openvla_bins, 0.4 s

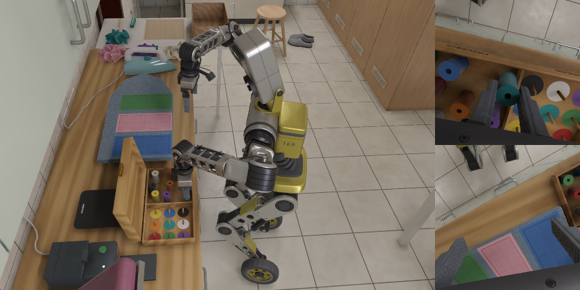R -103 -176 1411, -3 71 70, -18 69 -70, 110. L -117 169 1328, -3 71 70, 8 70 -71, 27. Base. Camera 1128, 3 -71 -70

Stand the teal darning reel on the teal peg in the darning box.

128 128 128 128 128 128 255 117 130 101 128 128 128 49 128 128 128
